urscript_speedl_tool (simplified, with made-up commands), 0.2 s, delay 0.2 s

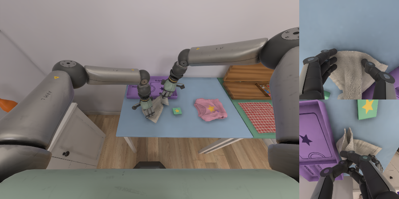R 99 539 461, -26 97 0, -1 0 -100, 0, tips 0 0 140, 23 -13 140, 0 11 151, -23 -13 140. L -23 633 385, 4 100 -3, -51 4 86, 62, tips 0 41 145, 23 -39 147, 0 -39 147, -23 -39 147. Base. Head 0 52. Camera 1441, 0 79 62, 100 0 0

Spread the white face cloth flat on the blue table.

right: speedl(in_tool([0.000, 0.000, 0.000, 0.00, 0.00, 0.00]), a=5)
right: rq_move(255)
right: set_thumb([0.000, 0.000, 0.000])
right: set_index([0.000, 0.000, 0.000])
right: set_middle([0.000, 0.000, 0.000])
right: set_ring([0.000, 0.000, 0.000])
left: speedl(in_tool([0.002, 0.003, 0.018, 0.00, 0.00, 0.00]), a=5)
left: rq_move(131)
left: set_thumb([0.000, 0.000, 0.000])
left: set_index([0.000, 0.000, 0.000])
left: set_middle([0.000, 0.000, 0.000])
left: set_ring([0.000, 0.000, 0.000])
set_base([0.000, 0.000, 0.00])
set_head([0.00, 0.00])
